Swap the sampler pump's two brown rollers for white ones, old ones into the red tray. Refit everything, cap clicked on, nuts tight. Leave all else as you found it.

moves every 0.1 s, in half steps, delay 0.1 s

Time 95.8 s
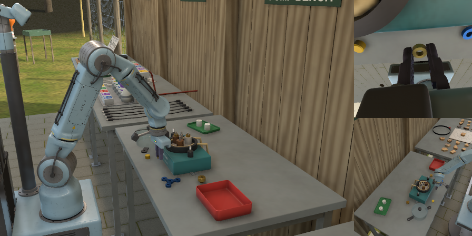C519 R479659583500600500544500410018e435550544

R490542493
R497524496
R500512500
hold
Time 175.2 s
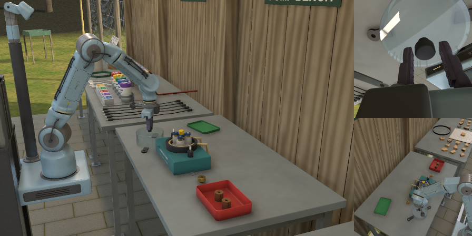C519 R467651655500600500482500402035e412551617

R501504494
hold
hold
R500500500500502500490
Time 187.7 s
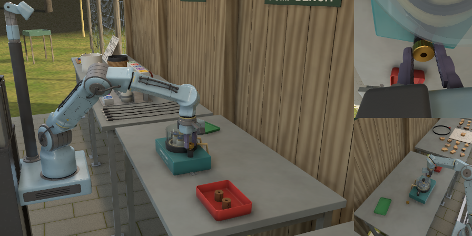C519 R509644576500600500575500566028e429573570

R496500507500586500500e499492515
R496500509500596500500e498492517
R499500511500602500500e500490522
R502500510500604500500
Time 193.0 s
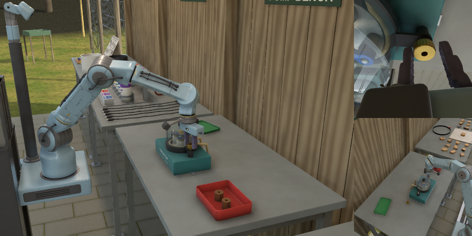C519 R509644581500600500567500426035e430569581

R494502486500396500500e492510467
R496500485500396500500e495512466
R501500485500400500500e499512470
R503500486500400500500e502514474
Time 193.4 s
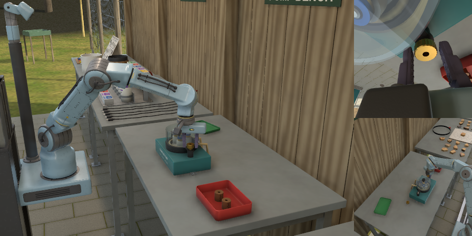C519 R507644578500600500600500494035e428570575

R504500487499404502500e503516477
R506498492500424500500
R508500497502446501485
R507502499502472501500
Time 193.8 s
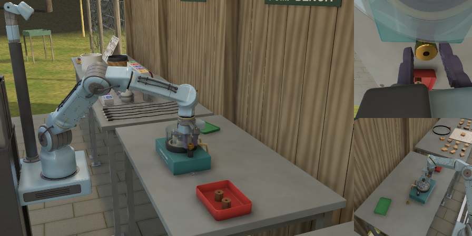C519 R508644576500600500581500559035e429573570

hold
hold
hold
hold
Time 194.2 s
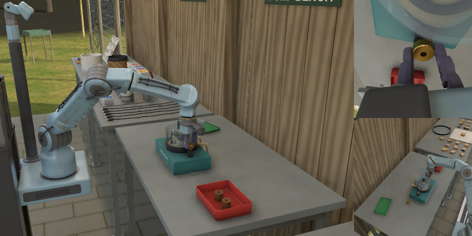C519 R509644576500600501573500568028e429574569

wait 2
R497502501498530499500
R496502504498564499500
R494502508500586500500
R495502511500598500500
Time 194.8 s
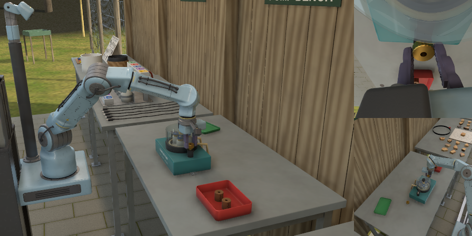C519 R508644576500600500586500550028e429573571

R499502511500604500500
R501502512500606500500e504490524
R504502511498604499500e504492522
R506502510498606499500
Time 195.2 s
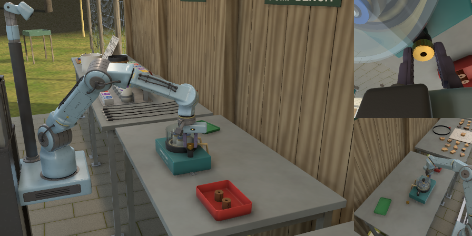C519 R508644579500600501598500479028e429570576

R509502509500604500500
R511500505500606500500
R513500504498608499490
R514500503498610499500
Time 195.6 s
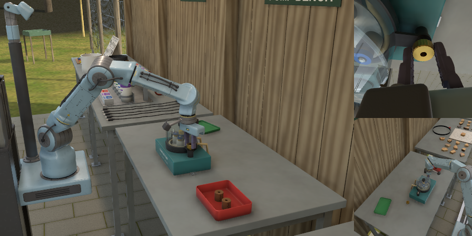C519 R509644581500600501554500416028e431569582

R514500498500608500500
R515500496500608500500e513506520
R515500492498612499500e513506518
R514500489498614499500
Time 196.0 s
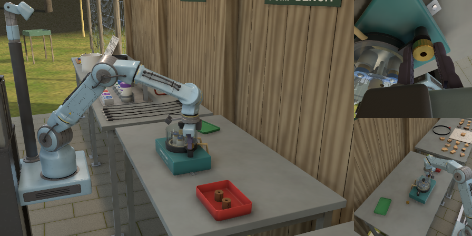C519 R512644582500600501476501403028e434569588

R513500487500612500500
R510500485500612500500
R507500481498614499500
R504500482498612499500
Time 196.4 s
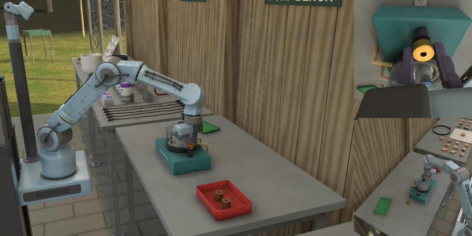C519 R514645580500600501411500454028e436570592

R501500480500612500500
R498500481500612500500
R494500481497612501500e503500517
R491500482499614502500
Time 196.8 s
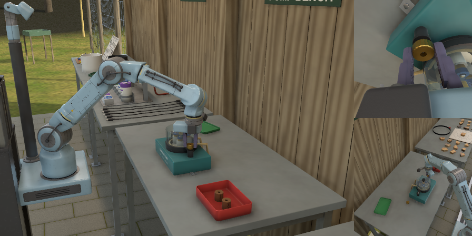C519 R515645577500600500407500535028e438571597

R489500486500614500500
R488498487500608500500
R489498490500582500500
R493498492500554500510
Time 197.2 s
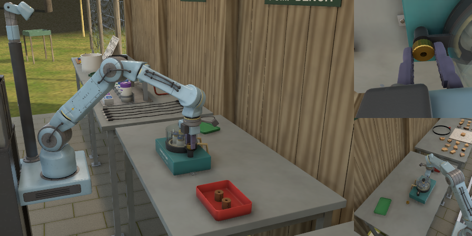C519 R513645575500600500463500593028e439570602

R496498494500528500507
hold
hold
hold
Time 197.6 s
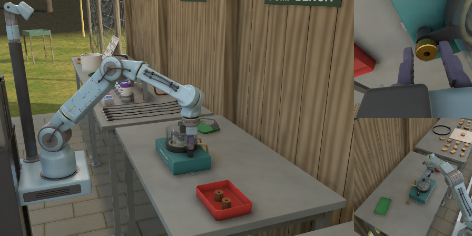C519 R512645574500600500488500599035e439570604

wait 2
R500500500500496500500
R505500498500470500500
R510500498500438500500
R511502501499412502500
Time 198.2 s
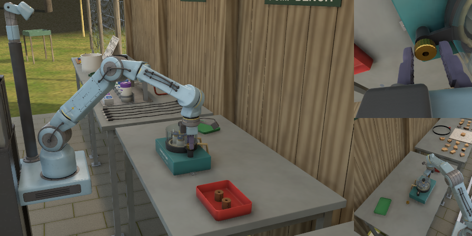C519 R512644574500600500479500598035e439570603

R512500508499396502500
R512500513500390500500e498502472
R509500513500390500500e496502471
R506500514500390500500
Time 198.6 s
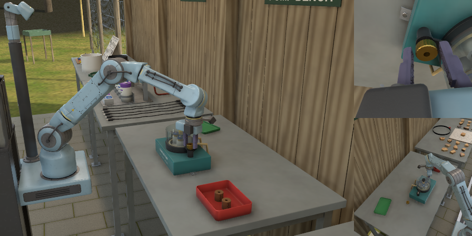C519 R515645576500600500418500557035e439571598

R503502517500388500500
R498500517500388500500
R496500516500388500500
R493500514500388500500
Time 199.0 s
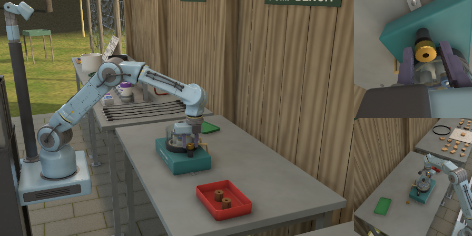C519 R516645579500600500403500477035e438571594

R489500513500388500500
R486500511500386500500
R485500508500388500500e485494472
R484500505500388500500e484494470
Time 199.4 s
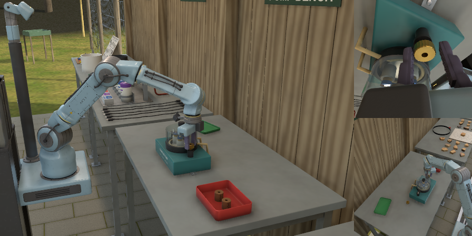C519 R513645582500600500453500412035e435570590

R484500501500390500500e485496472
R485500499500392500500e486496475
R485500495500392500500e487498473
R487500491500392500500e487500471
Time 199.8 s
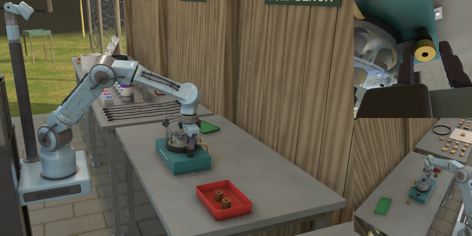C519 R510645582500600500533500405035e432569584

R487502489500396500500e490504470
R491502487500398500500e490506470
R494500486500398500500e495508470
R496500485499398502500e496510471
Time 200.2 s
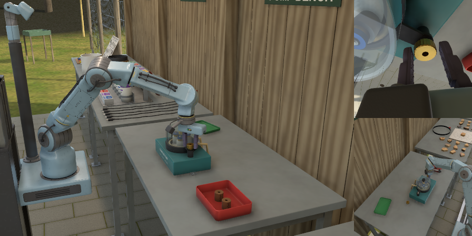C519 R508645580500600500590500457035e429569577

R499500484500398500500
R503500486502400501500
R506500487500406500500
R509500491500422500500
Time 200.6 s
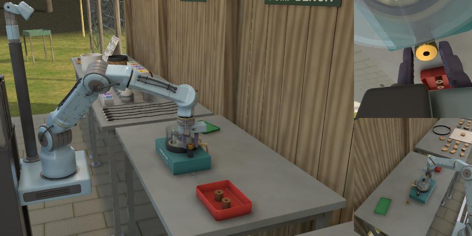C519 R507644577500600500595500531035e428572571

R508500497500448500485
R504500500500472500500
hold
hold
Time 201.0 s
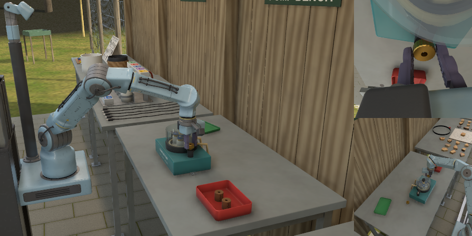C519 R509644576500600500573500568029e429574569

hold
hold
hold
hold
R497500501500532500500
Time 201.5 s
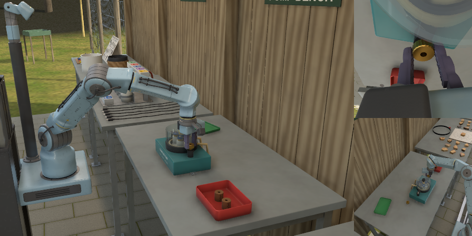C519 R509644576500600500573500568028e429574569

R496502504500564500500
R494502508500586500500e497490514
R495502511500598500500e498490517
R499502511500600500500
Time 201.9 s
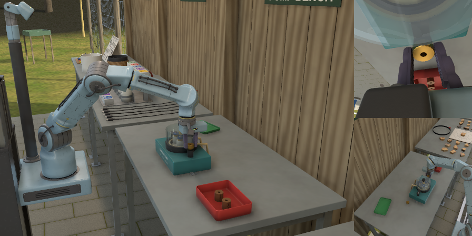C519 R508644577500600500597500525028e429572572

R501502512500604500500
R504500511500604500500
R506500510498602499500
R509500509498604499500
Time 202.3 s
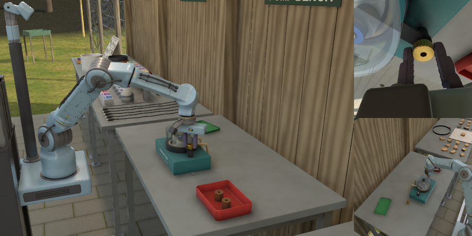C519 R508645580500600501587501450028e430570577

R511500505498604499500e509498522
R513500504498606499500
R513500502498606499500
R514500498498608499500
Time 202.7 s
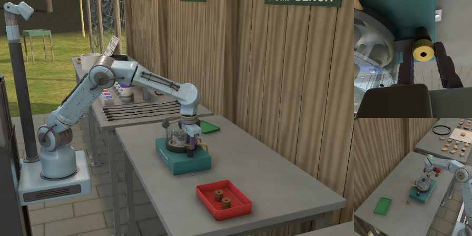C519 R510645582500600501526501403028e432569583

R515500496498610499500
R515500492498612499490
R514500489498610499500
R513500487498612499500e512506517
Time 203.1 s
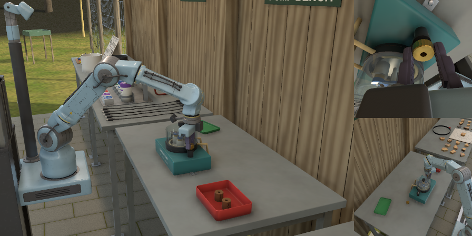C519 R513645581500600501447501415028e435570589

R510500485498614499500
R507500481498612499500
R504500482498612499500
R501498480499612502500
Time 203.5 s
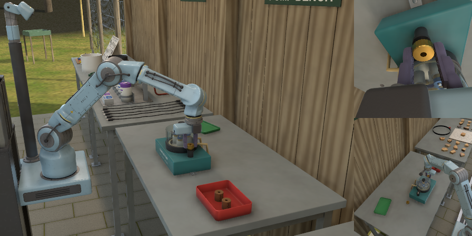C519 R515645579500600500401500484028e437571593

R498498481499612502500
R494498481497612501500
R493498483499612502500e503498517
R489498486499614502500e500498518
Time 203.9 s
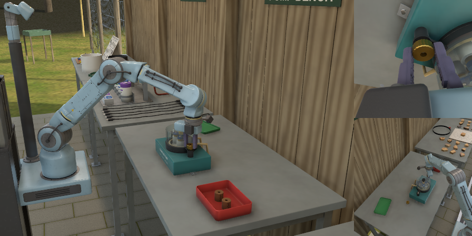C519 R514645576500600500423500563028e438571599

R488498487500606500500
R489498490500580500500
R493498492500554500510
R496498494500528500507
